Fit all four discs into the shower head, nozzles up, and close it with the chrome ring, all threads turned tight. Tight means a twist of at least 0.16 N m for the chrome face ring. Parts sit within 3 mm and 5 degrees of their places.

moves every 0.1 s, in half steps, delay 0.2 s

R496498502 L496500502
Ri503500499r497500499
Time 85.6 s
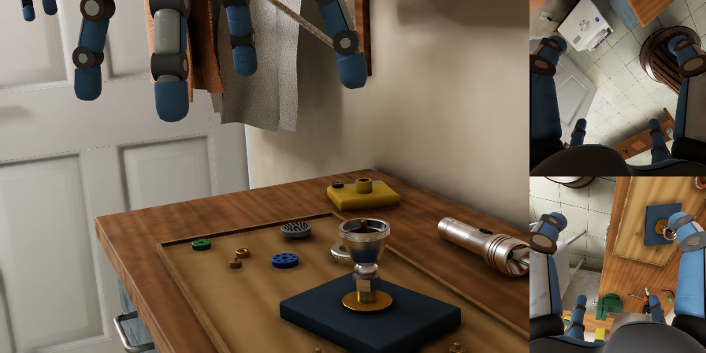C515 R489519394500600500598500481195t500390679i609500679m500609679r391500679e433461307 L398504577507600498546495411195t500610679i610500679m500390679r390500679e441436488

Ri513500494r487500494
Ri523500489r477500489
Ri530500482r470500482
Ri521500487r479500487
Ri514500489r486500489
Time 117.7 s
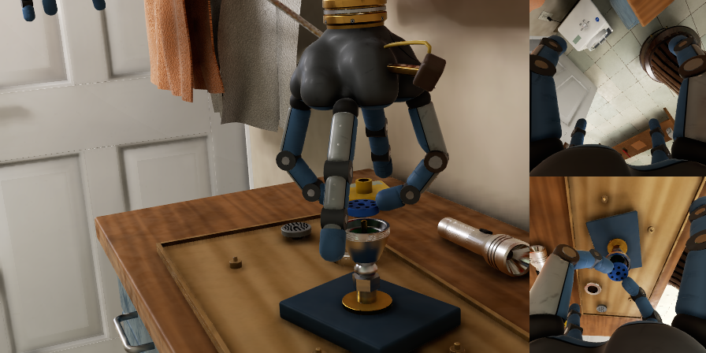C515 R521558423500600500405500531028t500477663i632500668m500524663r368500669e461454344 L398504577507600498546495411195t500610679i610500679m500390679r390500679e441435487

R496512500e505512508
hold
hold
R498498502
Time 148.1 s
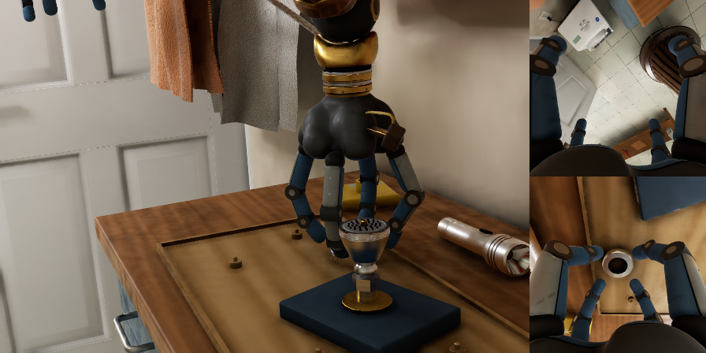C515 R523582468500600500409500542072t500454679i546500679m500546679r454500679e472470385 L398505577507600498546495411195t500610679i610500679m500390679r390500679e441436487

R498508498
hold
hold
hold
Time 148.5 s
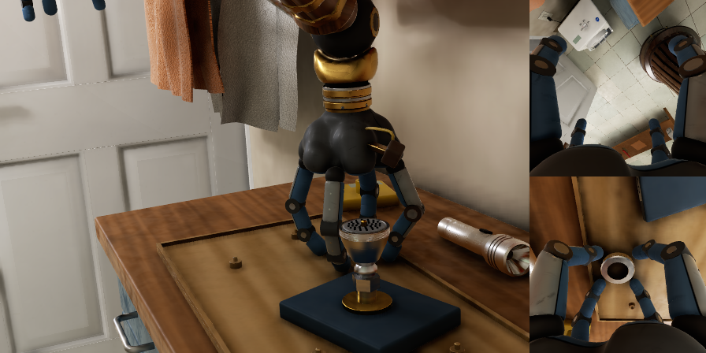C515 R523585468500600500409500541072t500454679i546500679m500546679r454500679e472473386 L398504577507600498546495411195t500610679i610500679m500390679r390500679e441436487

Rt500505500i496500500m500495500r505500500
hold
Rt500505500i496500500r505500500
Rt500505500i496500500m500494500r505500500
Rt500506500i496500501r505500500
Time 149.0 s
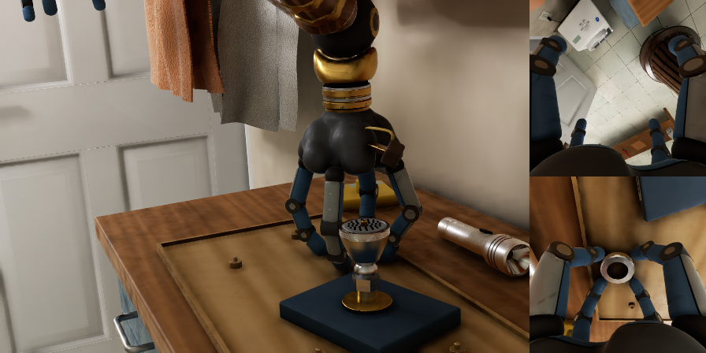C515 R523585468500600500409500541068t500457679i543500679m500545679r457500679e472473386 L398505577507600498546495411195t500610679i610500679m500390679r390500679e441436487

Rt500506500i496500501m500493500r505500500
Rt500506500i495500500m500493499r505500500
Rt500501500i493500500m500492499r501500500
Ri498500499m500492499
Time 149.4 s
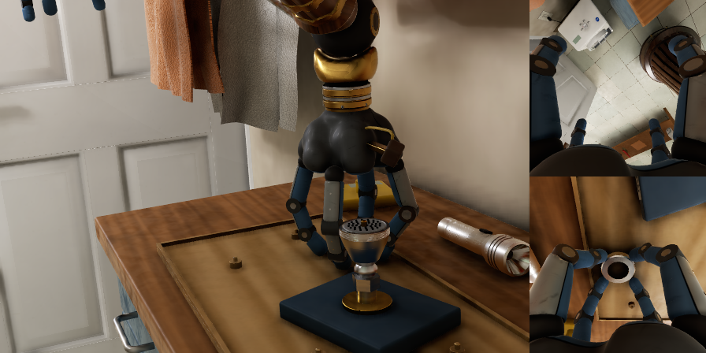C515 R523585468499600501409499541061t500463680i539500680m500544680r463500679e472474386 L398505577507600498546495411195t500610679i610500679m500390679r390500679e441436487

Rt500504498i494499498m500494498r506500498
Rt500511496i488499495m500489495r514501495
Rt500515494i482500492m500483492r519501492
R498498498i480500491m500481492r520500491e500496506
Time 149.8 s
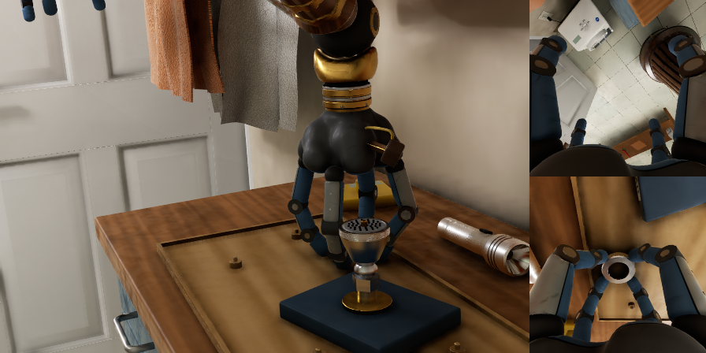C515 R523585468499600500409500542054t500465679i538500679m500539679r464500679e472473387 L398505577507600498546495411195t500610679i610500679m500390679r390500679e441436487

R498488498i481499492r519500492
R498472496500496496500
R495456492501492492500
R495448484505488486500
R494446476506482477500e494450446 Le502506496
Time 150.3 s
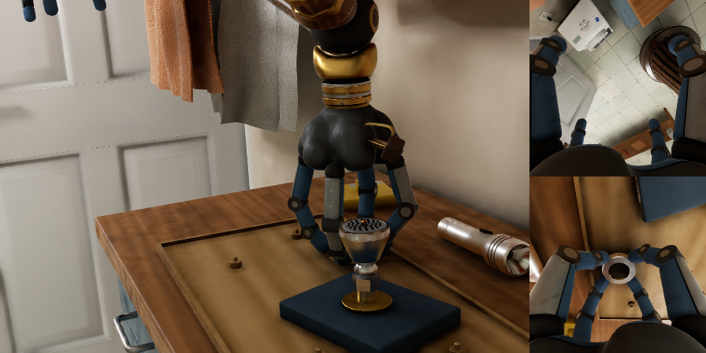C515 R523583467501600500409501540053t500467679i537500679m500539679r465500679e472471385 L399505577507600498546495411195t500610679i610500679m500390679r390500679e441436487

R494448470506478475500e492446444
R493454466504476476500
R493460462502474476500
R495464460500472476500
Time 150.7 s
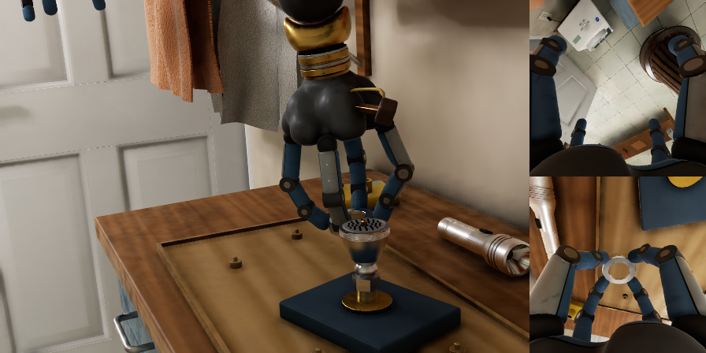C515 R523572463516599505405514529053t500467679i537500679m500539679r465500679e470459374 L398504577507600498546495411195t500610679i610500679m500390679r390500679e441436488

R495466456497470482500
R494464450493468488500e483464459
R496464446490466495500e481458463
R496468444488468503500
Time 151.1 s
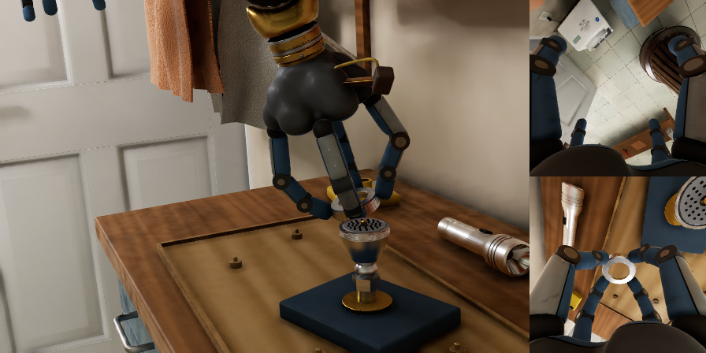C515 R523564454531595510405530508053t500467679i537500679m500539679r465500679e467450361 L398504577507600498546495411195t500610679i610500679m500390679r390500679e441436488

R498472446487470511500
R500476450485472517500
R500478450486476523500
R500480450486478525500
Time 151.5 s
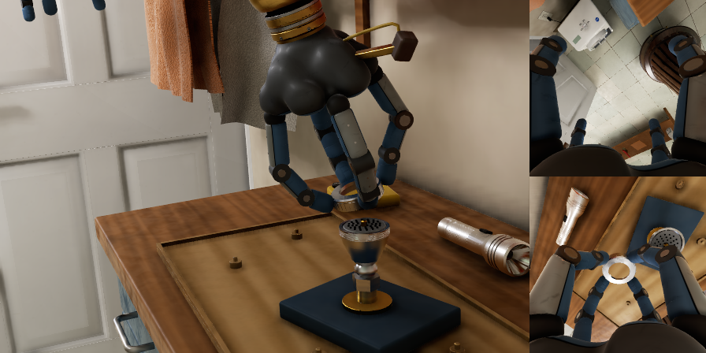C515 R522557442528596509406529482053t500467679i537500679m500539679r465500679e462441352 L398504577507600498546495411195t500610679i610500679m500390679r390500679e441436487

R498484448488482525500e502510498
R496488448490488525500e502512500
R497496454493494519500e502514498
R498504468497498510500
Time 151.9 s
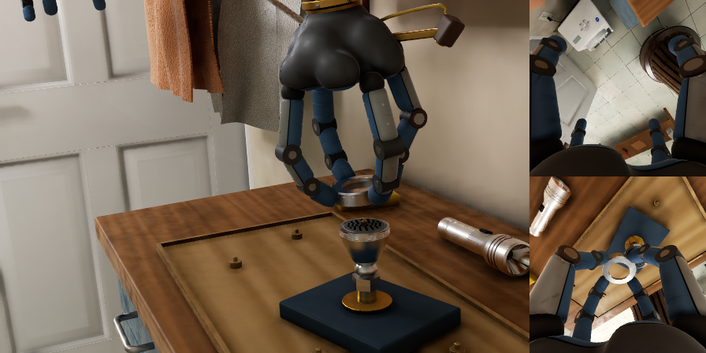C515 R522553431509600503407510464053t500467679i537500679m500539679r465500679e461441349 L399504577507600498546495411195t500610679i610500679m500390679r390500679e441436487

R499506480
hold
hold
hold
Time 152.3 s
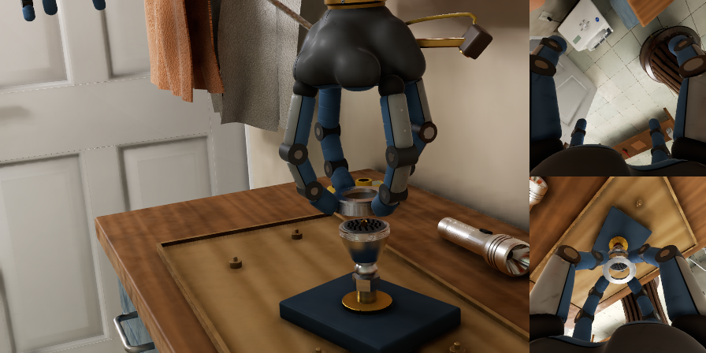C515 R522553423500600500408500461053t500467679i537500679m500539679r465500679e460443347 L399504577507600498546495411195t500610679i610500679m500390679r390500679e441436487

hold
R498506504
R500514506
R500520506
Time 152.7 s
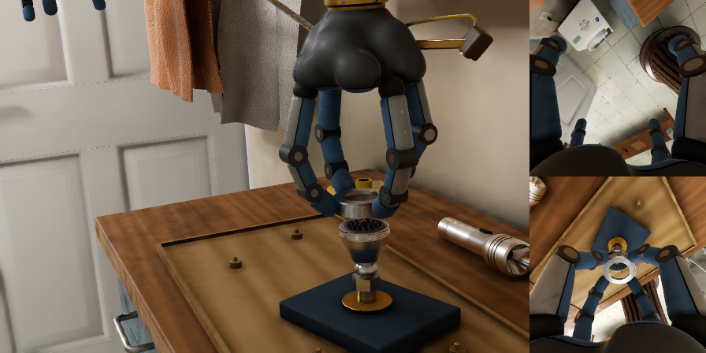C515 R522554422500600500408500461053t500467679i537500679m500539679r465500679e460443347 L398504577507600498546495411195t500610679i610500679m500390679r390500679e441436487

R498522504
R496520502e507512512
R498512500500500498500e507508512
R498504502500506498500
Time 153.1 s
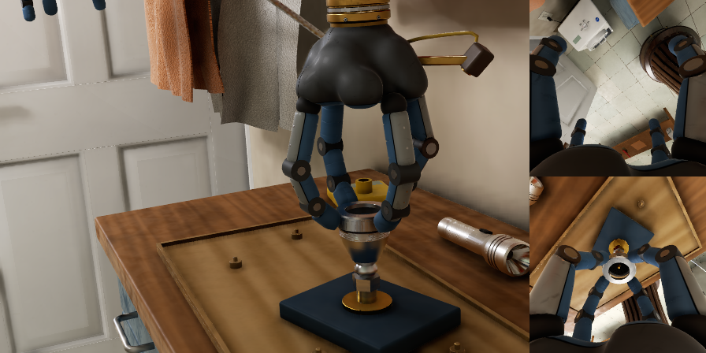C515 R522558423500600500408500461053t500467679i537500679m500539679r465500679e462446348 L399504577507600498546495411195t500610679i610500679m500390679r390500679e441436487

R496502500500512498500
R496502498500520500500
R494502496500530500500
R494502496500542500500e503498508
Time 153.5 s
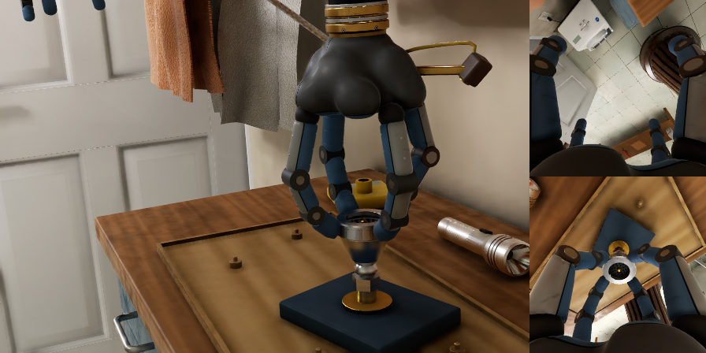C515 R522560423501600500406501465053t500466679i537500679m501539679r465500679e462446349 L398504577507600498546495411195t500610679i610500679m500390679r390500679e441436487

R494502498498554500500
R494502498498572502500i481501492m499482493r519502492e505494516
R494502498500588502500
R494502498500594500500e505492516
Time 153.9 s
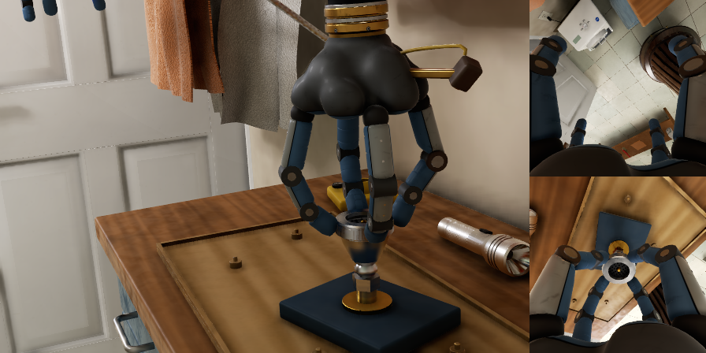C515 R522560423501600500400501495053t500466679i537500679m500539679r465499679e462445349 L398505577507600498546495411195t500610679i610500679m500390679r390500679e441436487

R492502501500596500500e505488520
R492502501500598500500e505488520
R492502501500598502500e505490520
R494502502500600502500e506490522
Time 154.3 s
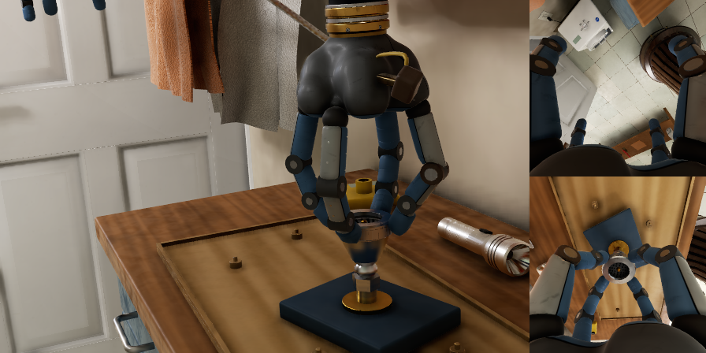C515 R522560423500600500420501559053t500466679i537500679m500538679r465499679e462441351 L399504577507600498546495411195t500610679i610500679m500390679r390500679e441436487

R494502502500600502500
R494502502500600500500e506490524
R494502502500600500500e504484526
R494502504500600500500e504486526
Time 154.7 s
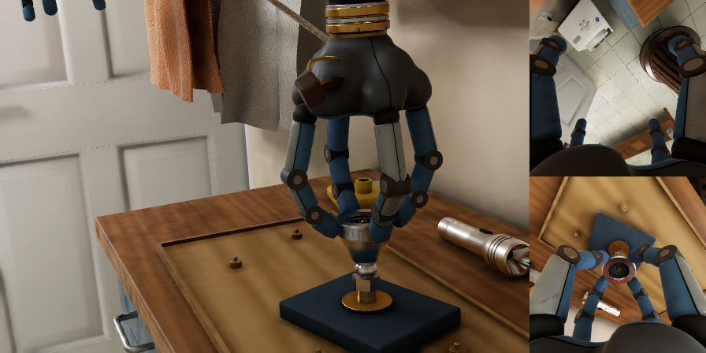C515 R522560422500600500482500598053t500466679i537500679m500539679r465499679e462437354 L398504577507600498546495411195t500610679i610500679m500390679r390500679e441436487

R496502504502600502500e506488528
R496502504502600502500
R498502504500600500500e504486528
R498502504500600500500
